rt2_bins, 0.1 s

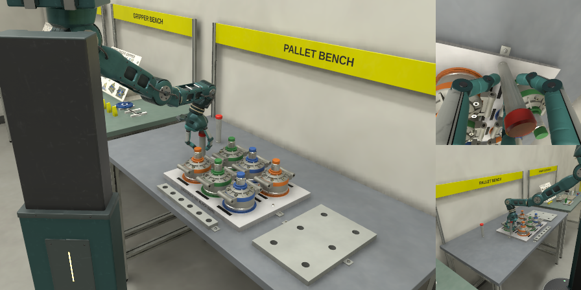R 487 -326 80, 10 -21 -97, 42 -88 23, 32, tips 0 -25 153, 21 12 152, -21 12 152. Base. Camera -1010 -385 764, 91 0 -41, 1 -100 2

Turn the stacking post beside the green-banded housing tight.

0 128 128 128 130 128 167 200 128 128 128 128 128 128 128 128 128 128 128 128
